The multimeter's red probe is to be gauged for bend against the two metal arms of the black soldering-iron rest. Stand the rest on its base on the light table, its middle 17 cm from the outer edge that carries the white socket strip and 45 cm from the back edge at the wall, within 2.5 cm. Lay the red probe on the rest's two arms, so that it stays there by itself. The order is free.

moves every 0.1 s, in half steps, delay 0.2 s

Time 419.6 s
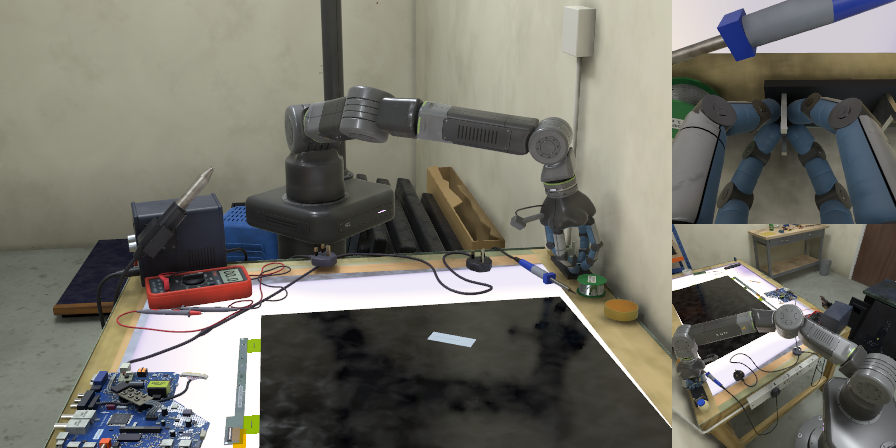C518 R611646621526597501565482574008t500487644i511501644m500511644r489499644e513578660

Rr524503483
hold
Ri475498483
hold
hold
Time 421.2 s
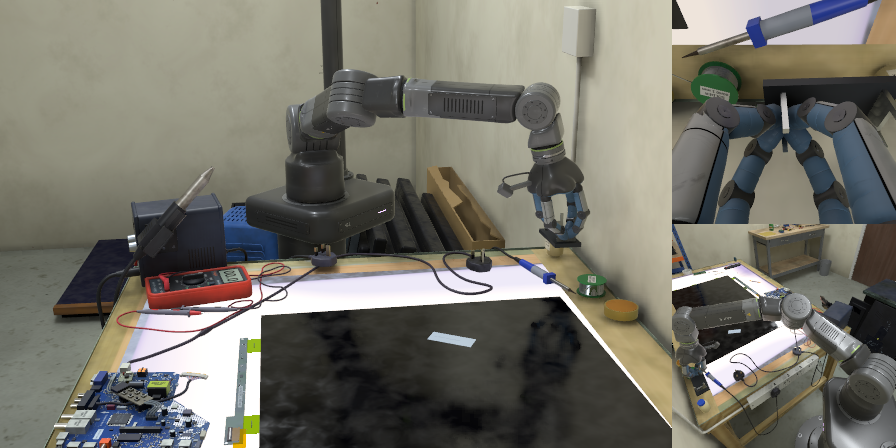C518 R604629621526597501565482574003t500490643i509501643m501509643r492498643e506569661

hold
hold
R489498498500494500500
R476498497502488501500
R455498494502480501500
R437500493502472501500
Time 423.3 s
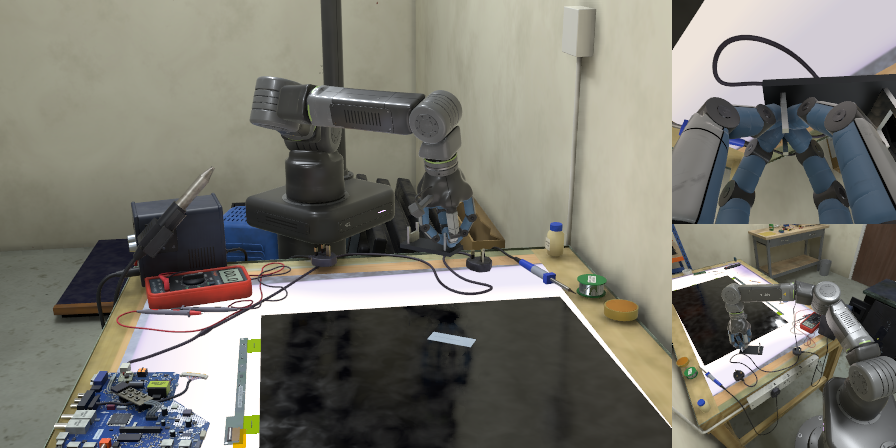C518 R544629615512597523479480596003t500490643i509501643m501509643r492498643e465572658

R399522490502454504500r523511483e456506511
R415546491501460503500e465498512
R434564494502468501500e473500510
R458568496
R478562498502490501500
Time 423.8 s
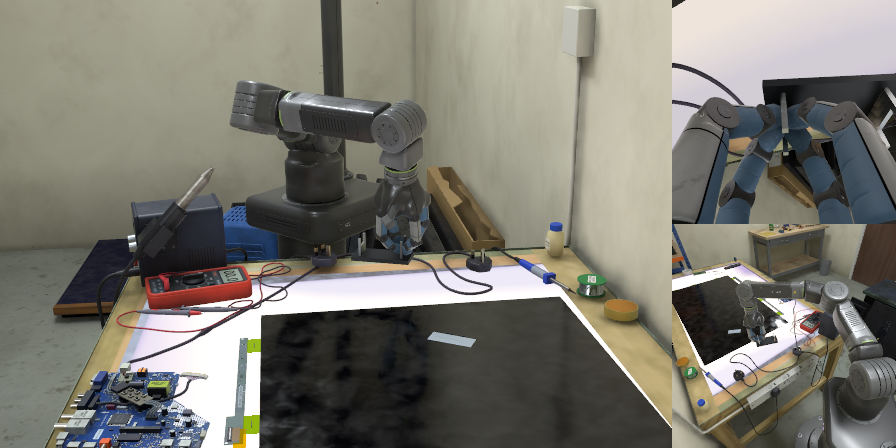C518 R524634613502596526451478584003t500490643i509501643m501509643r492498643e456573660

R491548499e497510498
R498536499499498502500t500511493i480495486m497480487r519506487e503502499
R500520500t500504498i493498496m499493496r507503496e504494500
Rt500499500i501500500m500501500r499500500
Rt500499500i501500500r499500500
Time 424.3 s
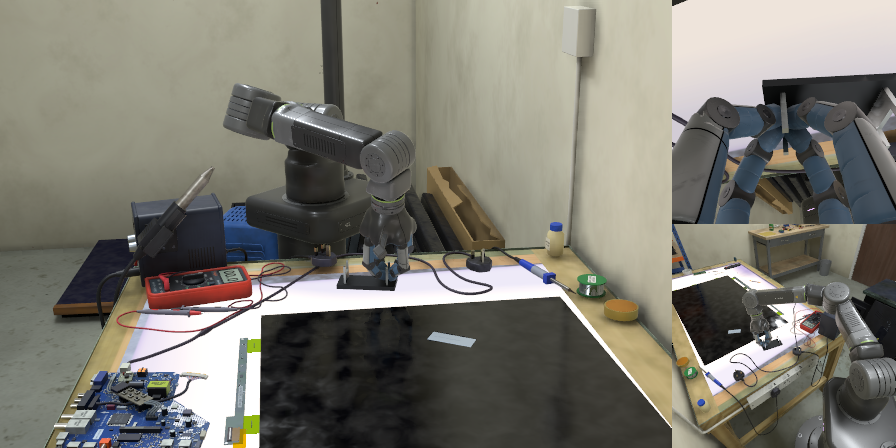C518 R519645612500596527445477581004t500490644i509501643m501510643r492498643e455574660

R500502500t500499500i501500500m500501500r498500500
Rt500498500i501500500m500501500
Rm500501499r498501499
Rt500499499i501499499
Rm499501499
Rr500500501
hold
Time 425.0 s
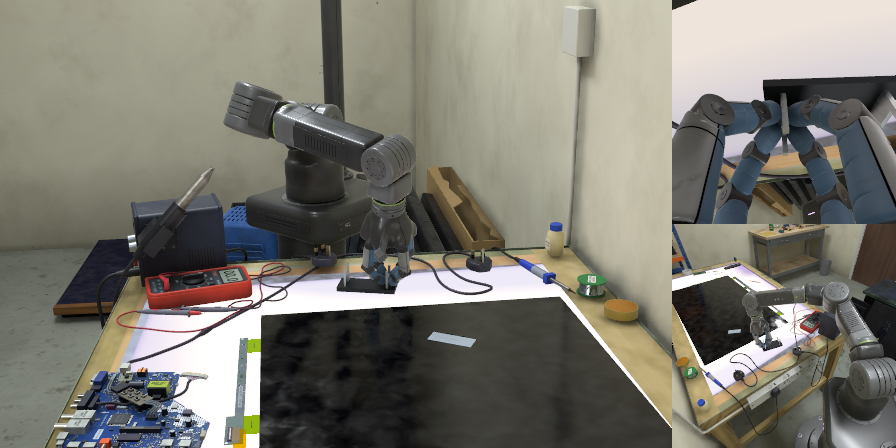C518 R519646612500596527445477581011t500486643i513501643m501513643r488499643e455574660

hold
R500486500t500495502i505500502m500505502r494500501
R498470499t500493503i507500503m500507503r492501502
R490444497i508499503m500507503r492501502
R475428492t500496502m499505502r494501502
R447418483498500499500
R420420474496500500500i502500500
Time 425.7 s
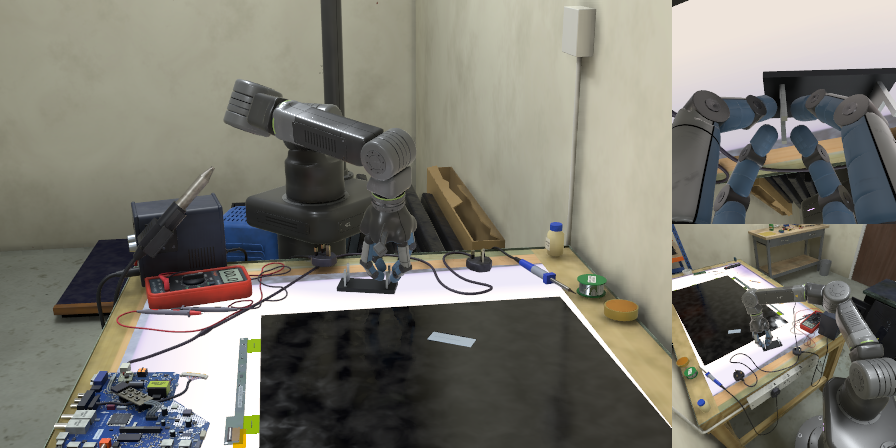C518 R519641612500596527445478581024t500480646i520500646m501520646r481499646e455571661

R396440467493500500500t500499500m500501500
R382460461491498499500
R374484458488498500500
R370496456487496499500
R370502456486498501500e451498532
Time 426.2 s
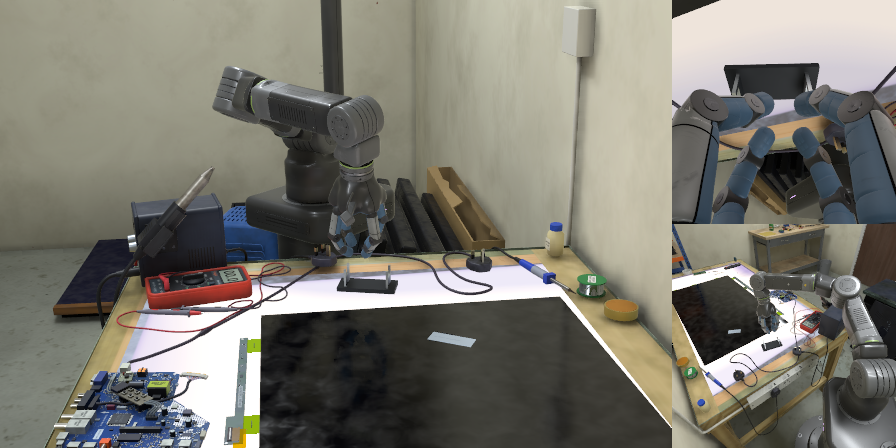C518 R501627606500597523445481581028t500478647i522500646m500522646r478500647e446567667

R368504457486498501500e455500529
R368504457486498501500e460502528
R369504458486496501500
R370506456486496501500
R369506458486498501500
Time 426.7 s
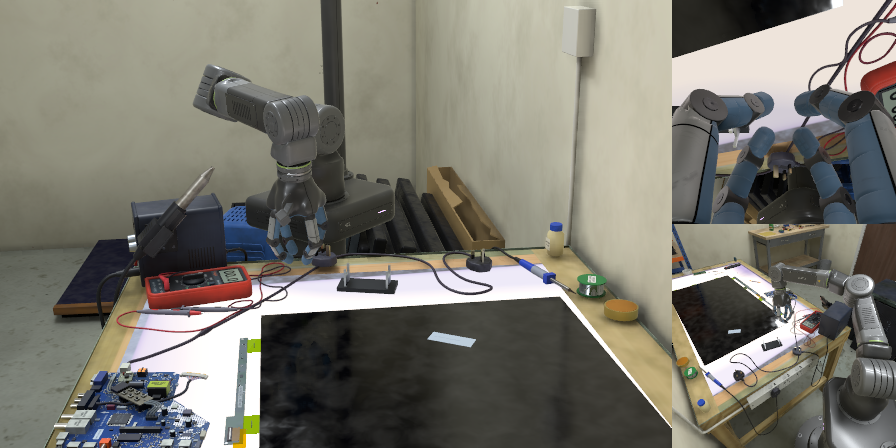C518 R474628596500599513443490582028t500478647i522500646m500522646r478500647e437567673

R372510457486498501500
R377516460488498500500
R394532468490498501500
R412550476493498500500
R436564486493498500500
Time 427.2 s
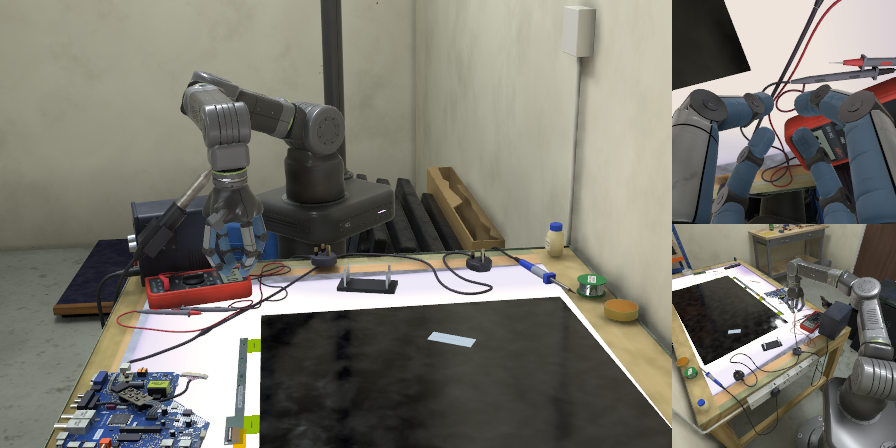C518 R447630587500600504442497581028t500478647i522500646m500522646r478500647e431572675

R455568494
R473560498e485520505
R486548501
R493528500
hold
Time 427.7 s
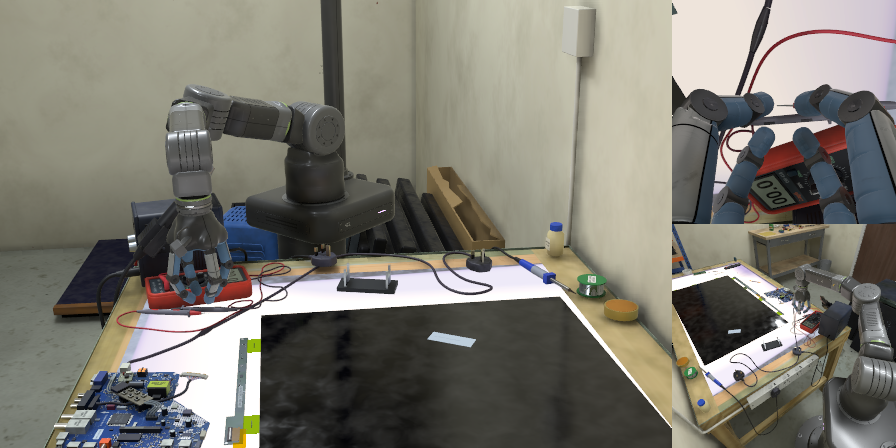C518 R436642585500600500441500581028t500478647i522500646m500522646r478500647e427578676

hold
hold
R501506505
R501512510e496492507
R499518509e498488508
R498518503e501488503
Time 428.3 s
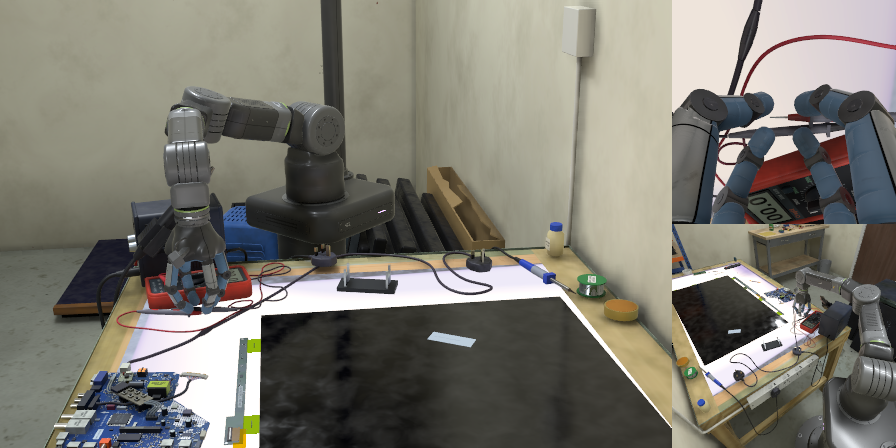C518 R435645585500600500441500581028t500478647i522500646m500522646r478500647e427578677

R499512495
R498506487
R498504480497500498500m500502501
R496500472492502498500
R495498465486500496500
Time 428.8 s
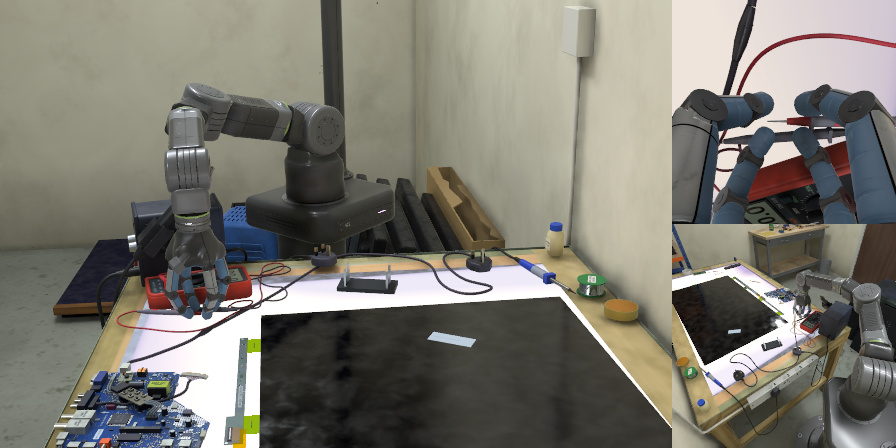C518 R435648585500600500441500581028t500478647i522500646m500521646r478500647e428578676

R494496459481500496500
R492498458478500494500
R492498458478500494500
R492498465482500494500
R495498474486500496500
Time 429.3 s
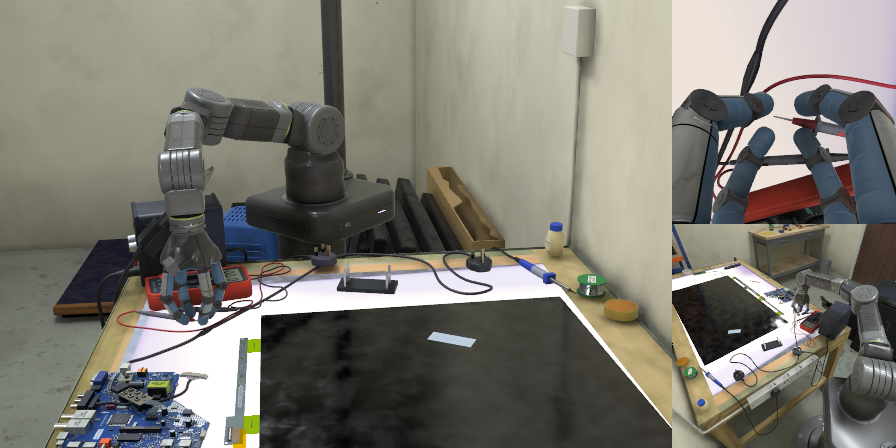C518 R434647577503599489441511580029t500478647i522500646m500523647r478500647e427580675

R496498486
R500500493
hold
hold
hold
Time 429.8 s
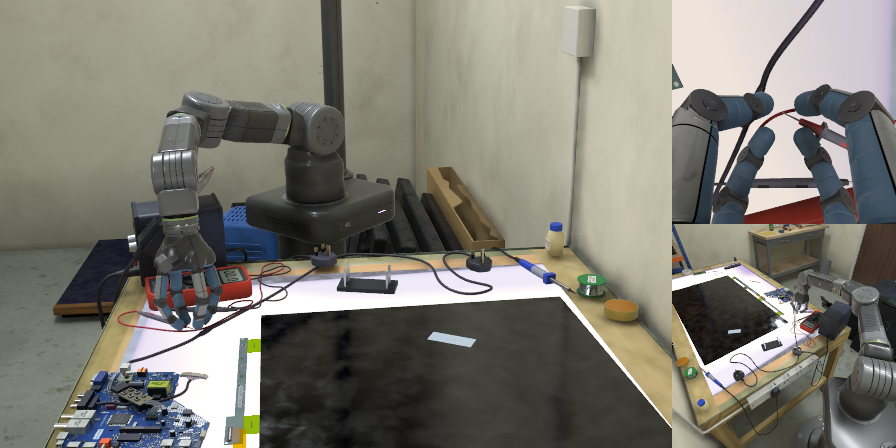C518 R433647573505598482442518579029t500478647i522500646m500523647r478500647e427581676

R497490501502502501500
R495482504503506499500
R486478508504514500500
R480486514509522501500
R472492516513530501500
R467496520516536500500
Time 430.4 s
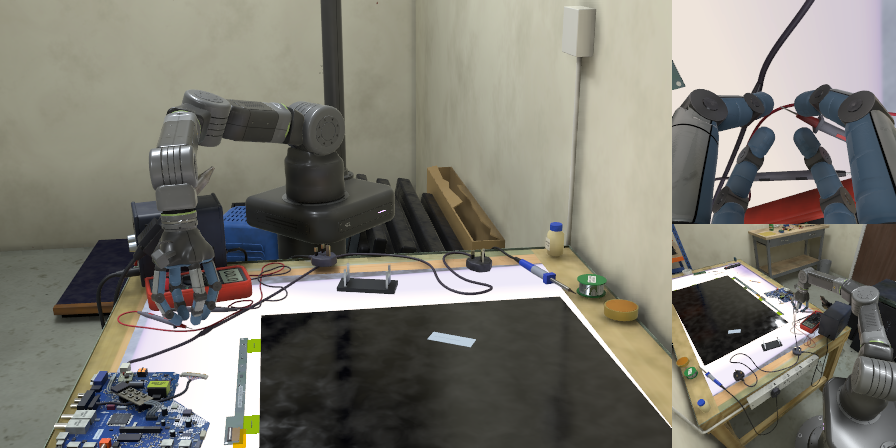C518 R431644574504599483447516583029t500478647i522500646m500523647r478500647e427580675

R463498520516538500500
R462500522516540500500
R463502520516538500500
R467504520515534502500
R475512515511526502500
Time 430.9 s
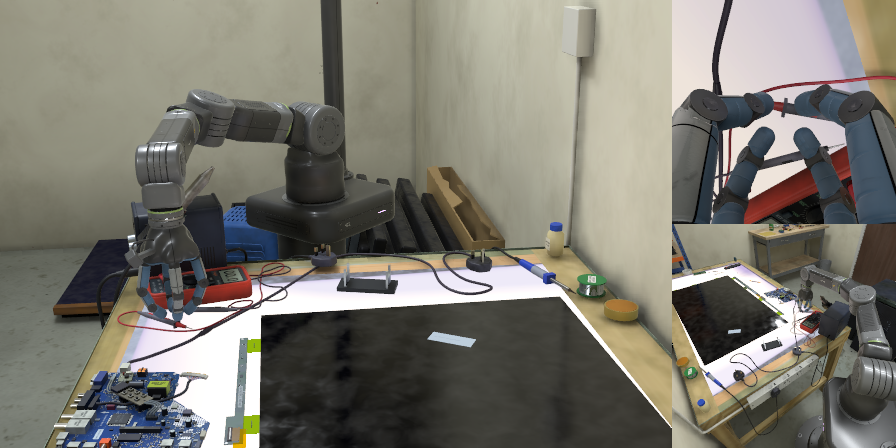C518 R424644578501600494471506596029t500478647i522500646m500523647r478500647e430580673

R482520510508518502500e508506491
R491528507504510500500e506508494
R496528502
R500520500
hold
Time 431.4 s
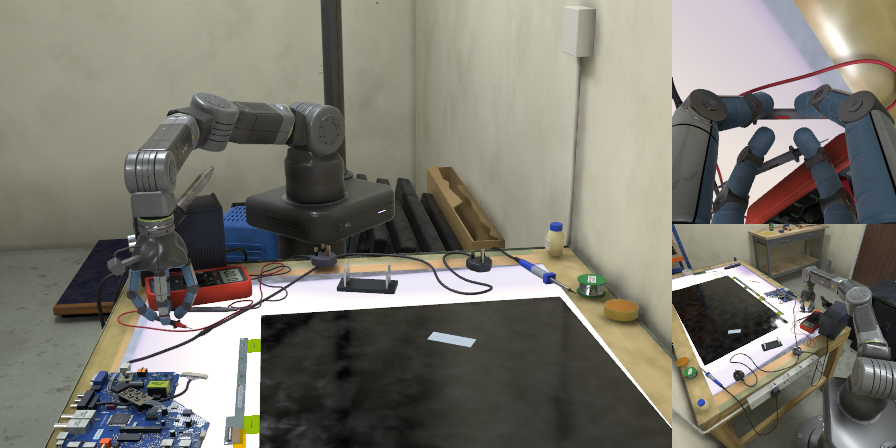C518 R420648580500600500484500599029t500478647i522500646m500523647r478500647e431582671

hold
Rt500503500i498500500m500497500r503500500
Rt500505500i496500500m500495500r505500500
Rt500505500i496500500
Rt500505500i495500500m500495500r505500500
Rt500505500i495500500m500495500r505500500
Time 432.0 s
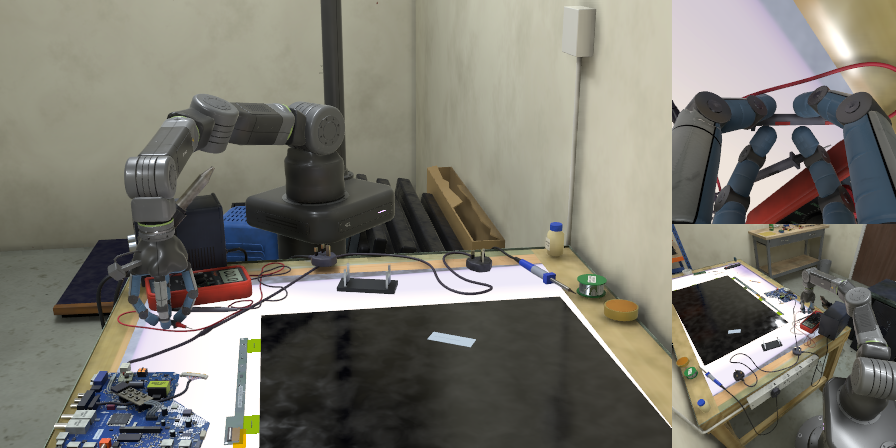C518 R420649580500600500484500599021t500482647i519500646m500519647r482500647e431582671

Rt500505500i495500500m500495500r505500500
Rt500499500i495500500m500495500r499500500
Rt500501499i499500499m500499499r502500499
Rt500506497i494500496m500493496r508500496
R500504500t500511495i489501494m501489494r514500493
Rt500513494i486501492m501485492r517499491
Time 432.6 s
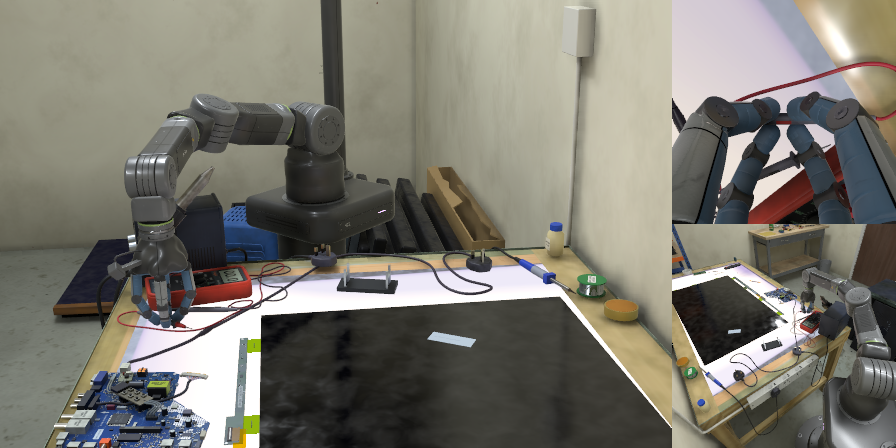C518 R420649580500600500484500599014t500485647i515500647m500515647r484500647e431582671

Rt500511494i488501494r514497493
Rt500508496i494502497m502491496r508496497
Ri493503497r508495496
Rt500508496r509495496
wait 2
R499492502m503491496r508494496
R500480500
R503460502i493504496m504491495r509493495
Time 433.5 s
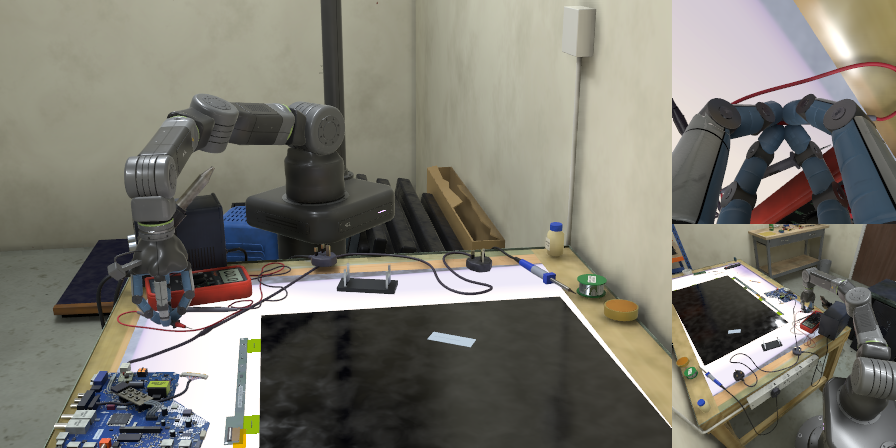C518 R420649580500600500484500599007t500488646i511498645m499512645r489502645e431582671

R510444503t500508496i491505495m504490494r511493494
R517436507t500509495i490505494m504489493r512493493
R523434509i489502493m501488493r513499492
R523446509
R519458507
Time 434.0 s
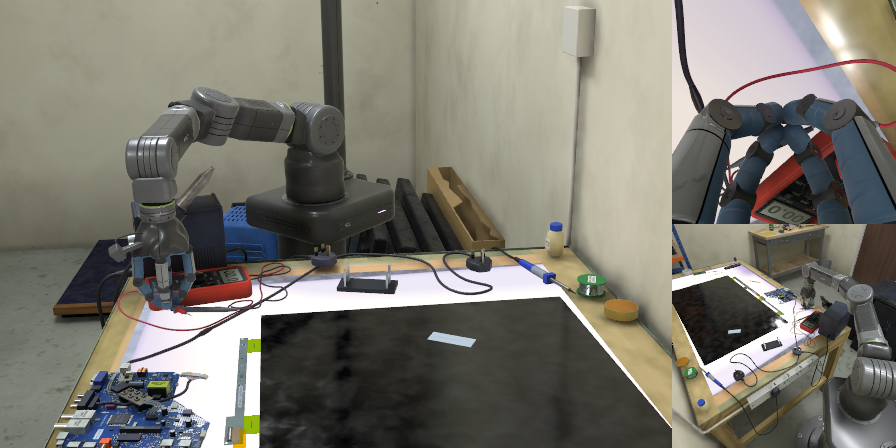C518 R422638581500600500484500599006t500489645i511498645m498511645r489502646e432577673

R511478504
hold
hold
hold
hold
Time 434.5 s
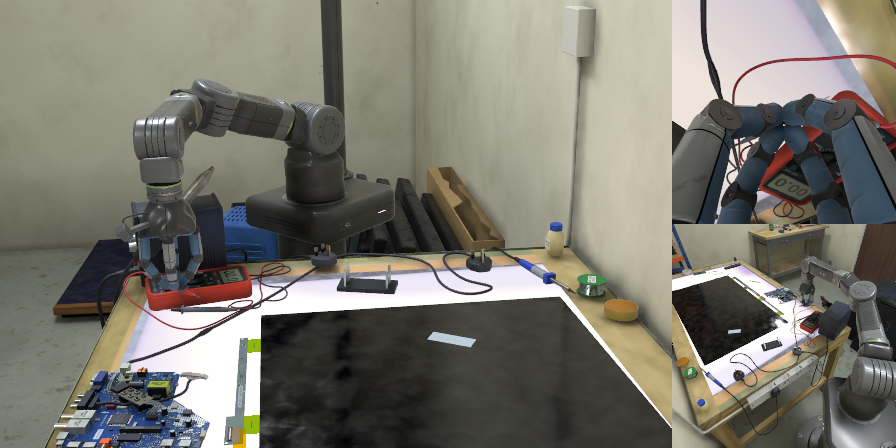C518 R425633582500600500484500599005t500490645i510498644m498511645r489503645e432575674

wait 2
R513494505
R529488510
R556480519500498500500e494466522
R579476528e493456528
R603476537499492497500e491452534
R618482544499488497500
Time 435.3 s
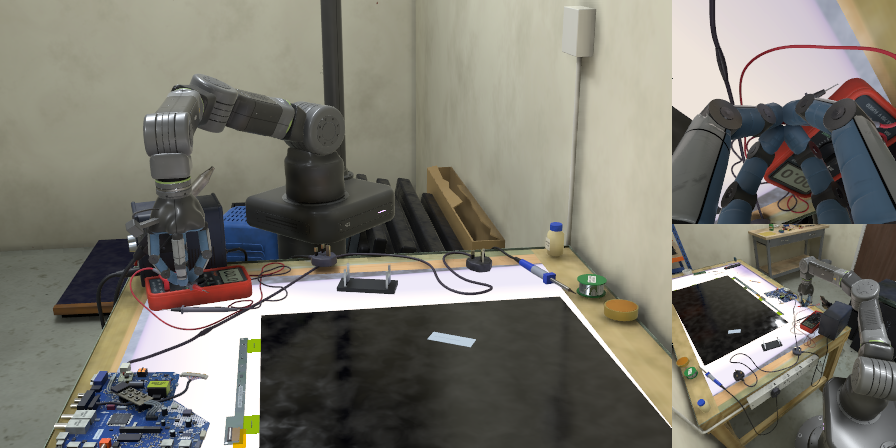C518 R432630585500600500483500599005t500490645i510498644m498511645r489503645e431570676

R629490548499482495500
R634496549499478495500
R634500549499476495500
R634502549499476495500
R633502550499476495500e509478508
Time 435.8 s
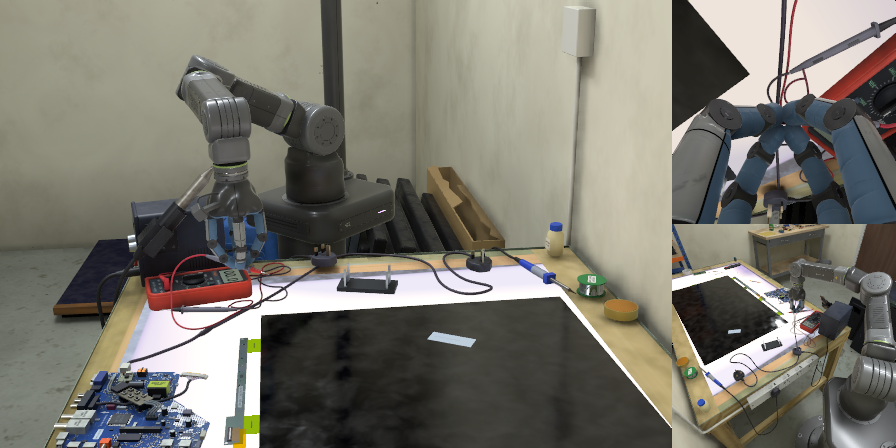C518 R458628594503600499471502596005t500490645i510498644m498511645r489503645e429563682

R633502550497476494500e512480503
R634502549498476492500e516482496
R634502549497476494500
R632504548499478495500
R626510546499478495500
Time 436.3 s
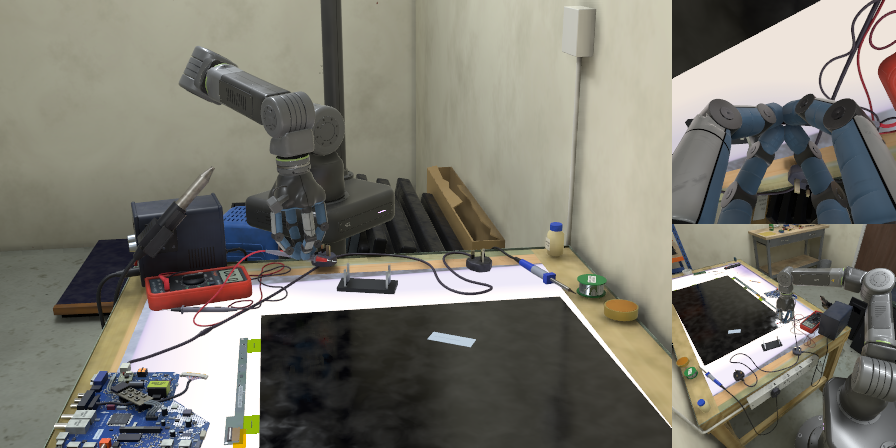C518 R486629605507600498455505589005t500490645i510498644m498511645r489503645e432559683

R611522540499482495500
R594532534499486495500
R566536525
R544532516
R523522509
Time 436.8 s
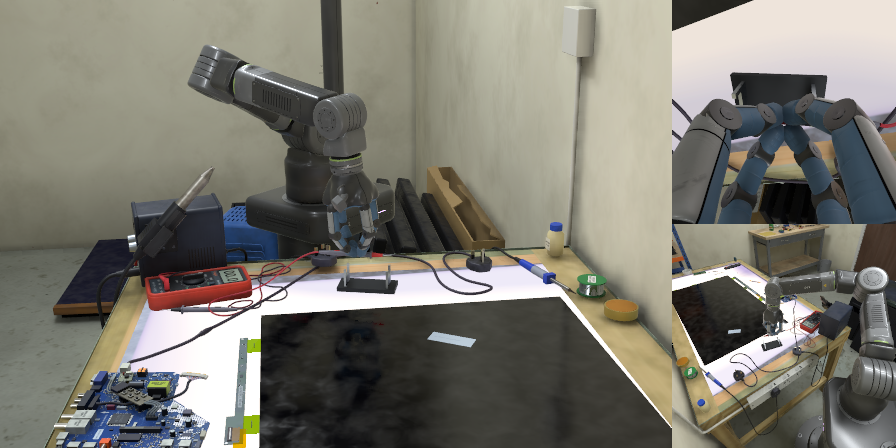C518 R508633613510599497445508583005t500490645i510498644m498511645r489503645e437559678

hold
hold
hold
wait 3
R498508499
R498516499
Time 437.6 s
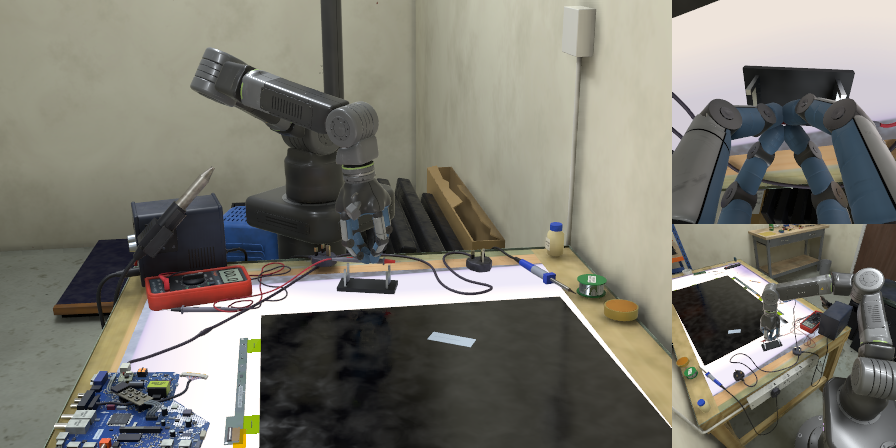C518 R511636614511599497445508583005t500490645i510498644m498511645r489503645e438560677

R500524500
R500528500
R500528500
R498524499t500507496r512497493
R500516500t500503498i494502497m502493496r507497496
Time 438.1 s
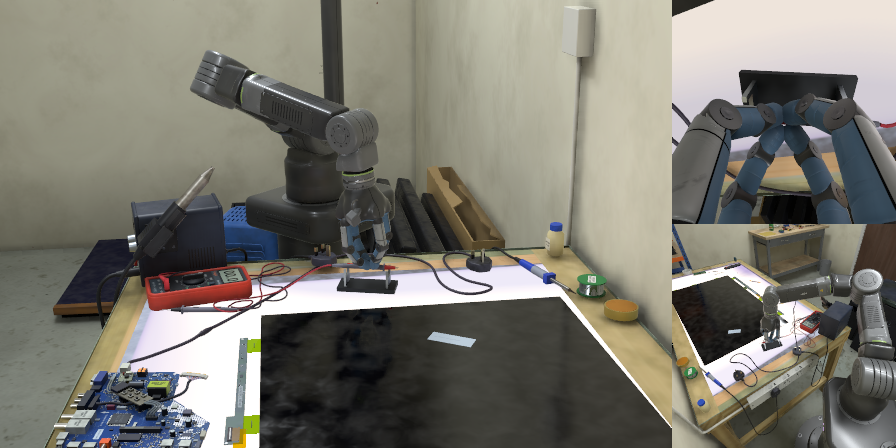C518 R511640614511599497445508583005t500490645i510498644m498511645r489503645e438561676

Rt500496500i503502500m502502499r498497499
Rt500491501i509502502m502509501r491497501
Rt500490502i510503502m502510502r490498502
Rt500492502i510502503m502510503
Rt500497501i505501501m500504501
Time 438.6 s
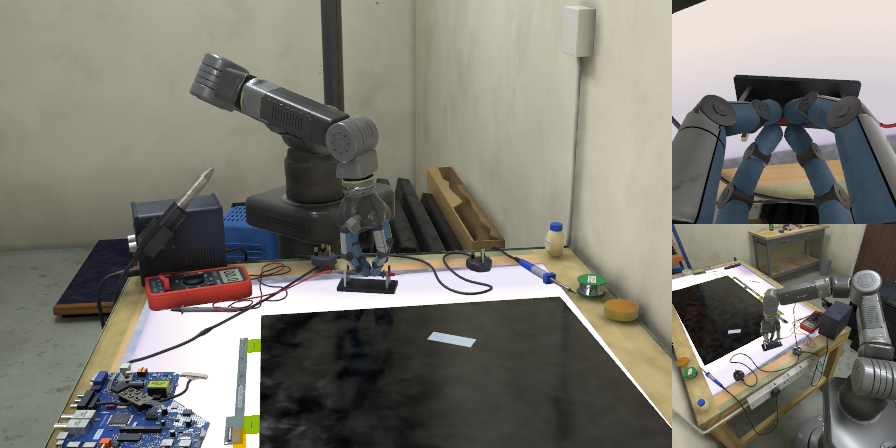C518 R511642614511599497445508583019t500482646i517499646m500517645r483500646e438562675

Ri501500500r499500500
Rt500501500
Rm500499500
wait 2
R500486500t500497500i503500500m500503500r497500500
R500470500i502500500m500503500
R500446500t500492500i508500500m500508500r492500500
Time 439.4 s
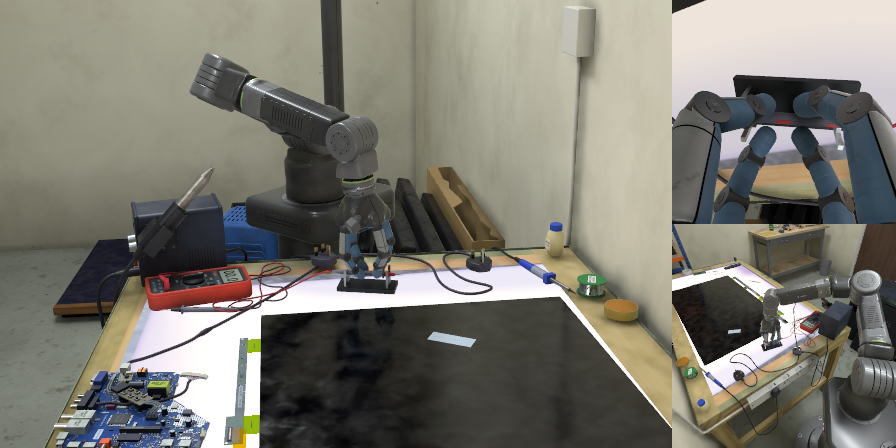C518 R511642614511599497445508583025t500479647i521500646m500521646r479500646e438562676

R500426500t500488500i512500500m500512500r488500500
R500402500t500484500i516500500m500516500r484500500
R500386500i513500500m500514500r487500500
R500386500m500509500
R500398500t500497500m500504500
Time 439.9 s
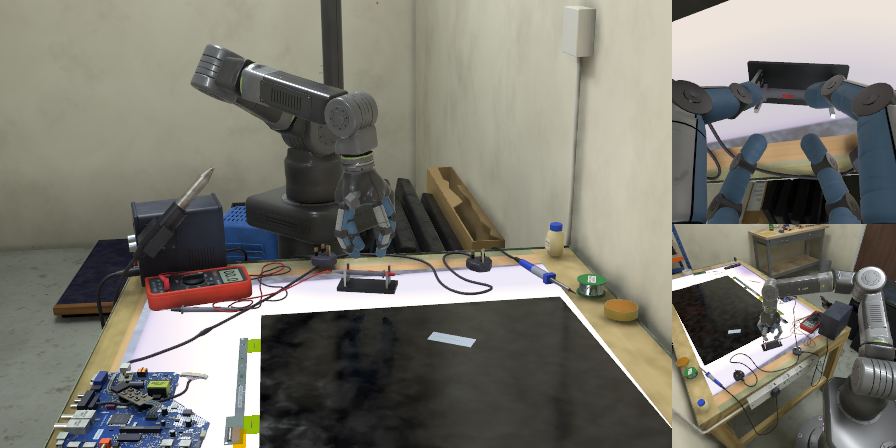C518 R511626614511599497445508583059t500462647i537500646m500537646r463500646e438557679

R500422500
R500444500
R500470500
hold
hold
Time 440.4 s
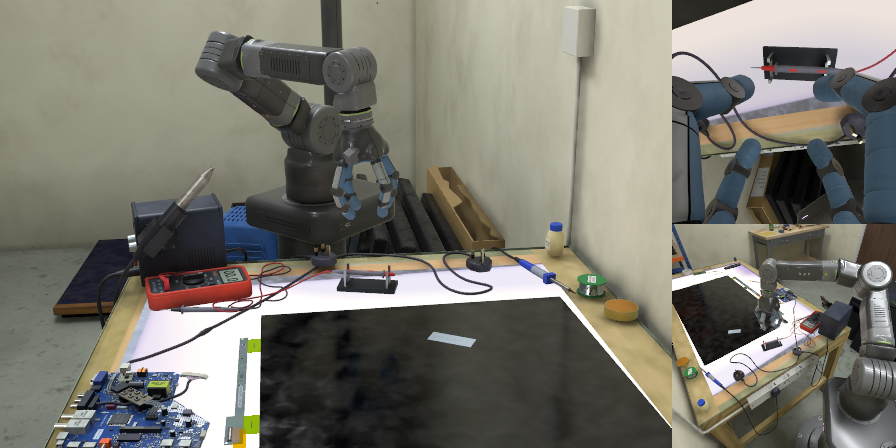C518 R511610614511599497445508583066t500459647i540500646m500541647r460500646e440552681

hold
hold
hold
hold
hold
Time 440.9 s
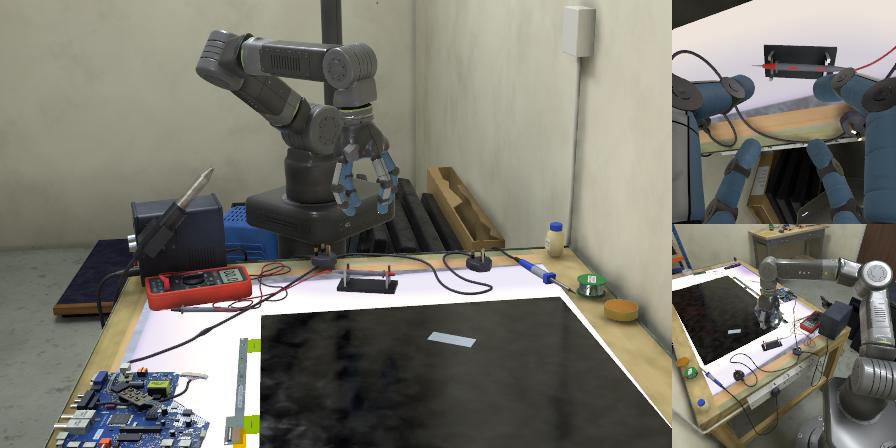C518 R511610614511599497445508583066t500459647i540500646m500541647r460500646e440552681

hold
hold
hold
hold
hold
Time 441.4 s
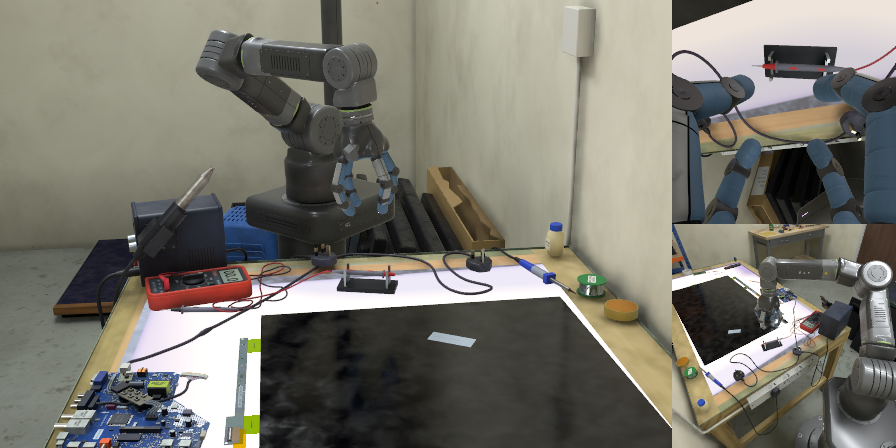C518 R511610614511599497445508583066t500459647i540500646m500541647r460500646e440552681

done
